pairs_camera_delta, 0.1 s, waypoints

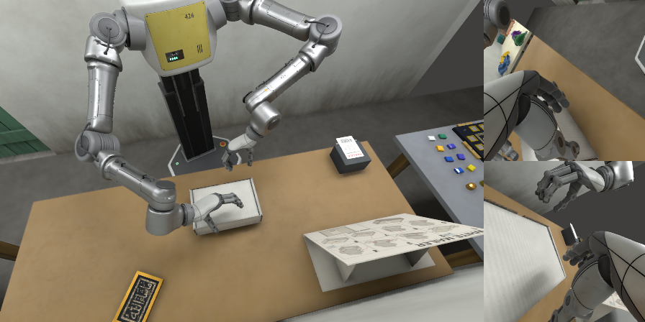R -57 188 790, 52 58 63, 63 -76 17, 99, tips 9 -7 134, 25 108 136, 7 108 135, -11 109 131. L -7 9 905, 9 76 64, 100 -9 -4, 57, tips 13 -14 134, 25 -87 135, 7 -88 136, -11 -88 131. Base. Camera 877, 0 -55 -83

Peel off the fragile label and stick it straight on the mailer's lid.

R: position x=-1 y=+0 z=+0 thumb thumb_x=+0 thumb_y=+0 thumb_z=+0 index index_x=+0 index_y=+0 index_z=+0 middle middle_x=+0 middle_y=+0 middle_z=+0 ring ring_x=+0 ring_y=+0 ring_z=+0 | L: position x=+4 y=-6 z=-7 rotation rx=+0.5 ry=+0.0 rz=-0.8 grip=-12 thumb thumb_x=+1 thumb_y=-7 thumb_z=+0 index index_x=+0 index_y=+8 index_z=+0 middle middle_x=+0 middle_y=+8 middle_z=+0 ring ring_x=+0 ring_y=+8 ring_z=+0 | base forward=+0 left=+0 turn_left=+0.0
